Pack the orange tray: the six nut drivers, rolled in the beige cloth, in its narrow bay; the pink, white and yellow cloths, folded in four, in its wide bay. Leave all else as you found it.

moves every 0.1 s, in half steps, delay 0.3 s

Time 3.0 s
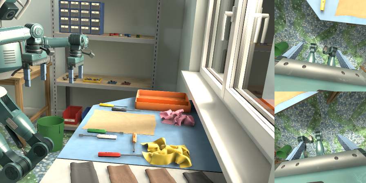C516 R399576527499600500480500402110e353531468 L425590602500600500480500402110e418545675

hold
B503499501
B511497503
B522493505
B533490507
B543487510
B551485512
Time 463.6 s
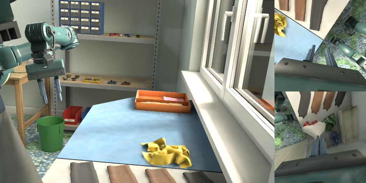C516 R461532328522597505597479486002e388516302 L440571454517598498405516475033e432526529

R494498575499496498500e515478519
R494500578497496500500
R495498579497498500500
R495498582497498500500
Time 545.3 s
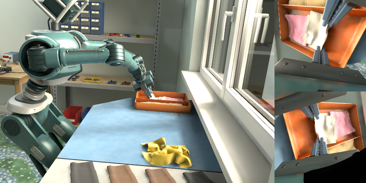C516 R527615623544583533589455494003e482542538 L529616643545589489411545506003e456552703

R493514500500500503500 L491514502500500503500
R493510500 L496508501
hold
hold
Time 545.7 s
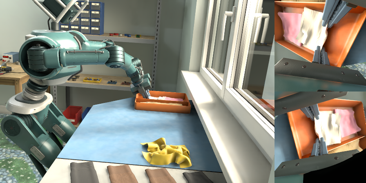C516 R525619623544583533589455494003e482544538 L526620643544589489411545506003e455554704

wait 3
R502502499
R500502497
hold
hold
L501502502
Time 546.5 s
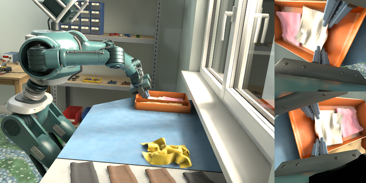C516 R524620623543584533590456494003e482545538 L526620643544589489411544506003e455554704

R500500500500500500510 L501502502501500502510
R497498500501500504507 L498500501501500504507
R494496499502500509511 L494498499500500507511
R491496502500500513500 L490496500501500512500
R487498502501500517508e500502500 L488496501501500517510
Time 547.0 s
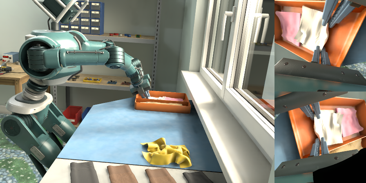C516 R524621623543584533590456494012e482545538 L526621643543590489410543506011e455554704

R485498504502500519500 L486498501501500522500
R486500501501500522500 L483498498501500522500
R483502501501500522500 L483502501500500520500
R483502501502500519500 L483502501502500519500
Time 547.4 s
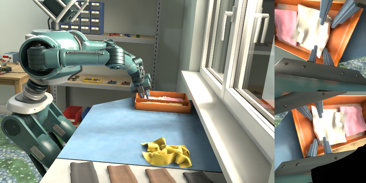C516 R522620623534588534594467493020e482545537 L523620644533594490406534506020e456553703

R484500502502500516500 L483500501502500516500
R486496501500500513500 L486496501501500514500
R490478500500500507500 L491480502
R497458500 L497458500
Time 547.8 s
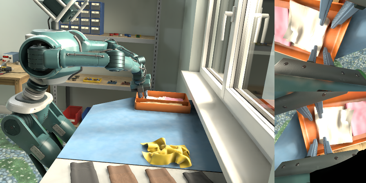C516 R518620624520592535598481493020e482548537 L520620643519598491402519507020e459552702

R500438500500500497500e500458493 L499436498e495472506
R500424500499498496504e498448494 L500424500500500497504
R502414499499500496500e497452492 L501416502501500494500
R504412499500500497506e495454494 L506412501499500496507
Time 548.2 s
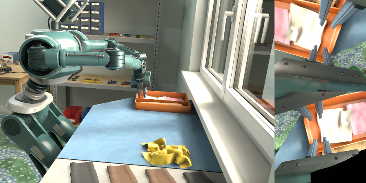C516 R516615624516592535599486493020e482547536 L518615644514599491401514506020e459551701

R510416500e494460499 L512414499
R516424501e494466505 L514424499
R510456500e496482505 L509456498
R503486500
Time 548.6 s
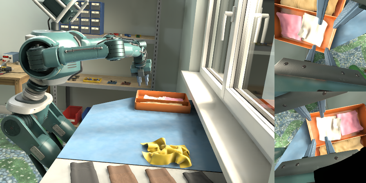C516 R517597624518592535598483493030e481536534 L519597644517598491402517506030e458544702

hold
hold
hold
hold
hold
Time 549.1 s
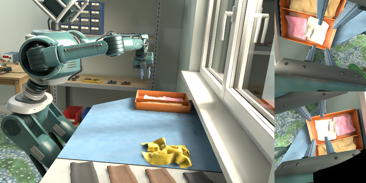C516 R519587624518592535598483493030e481531535 L521587644517598491402517506030e459541701

L500502497
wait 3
B500499500
B500495500
B500489500
B500484501
